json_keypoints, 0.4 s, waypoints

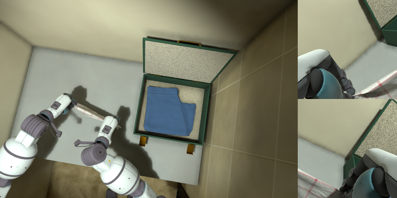R 679 -74 203, 14 -7 -99, 88 -44 15, 0, tips 21 46 154, 31 63 155, 6 58 153. L 786 146 202, 13 -8 -99, -89 43 -15, 0, tips 22 -46 154, 31 -63 155, 6 -56 152. Base. Camera 629 -265 1330, 15 0 -99, -2 -100 0
{"right": {"points": [662.2, -65.3, 321.1, 669.8, -69.4, 201.0, 687.5, -78.2, 204.0], "thumb": [21.5, 46.2, 153.7], "index": [31.4, 62.8, 155.0], "middle": [5.9, 58.4, 153.1]}, "left": {"points": [770.1, 155.0, 320.9, 777.2, 150.1, 200.8, 795.0, 141.5, 203.9], "thumb": [21.6, -45.9, 154.3], "index": [31.4, -63.1, 155.0], "middle": [6.4, -56.5, 152.4]}, "base": [0.0, 0.0, 0.000]}

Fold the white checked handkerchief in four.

{"right": {"points": [714.5, -80.8, 313.3, 726.4, -86.9, 193.7, 744.0, -95.7, 197.5], "thumb": [25.2, 80.3, 139.1], "index": [27.9, 39.6, 143.9], "middle": [6.5, 50.4, 148.7]}, "left": {"points": [821.3, 139.5, 313.3, 833.5, 132.7, 193.7, 851.5, 124.0, 197.8], "thumb": [25.9, -81.8, 138.7], "index": [28.0, -40.2, 144.0], "middle": [6.7, -50.7, 148.6]}, "base": [0.0, -0.1, 0.000]}
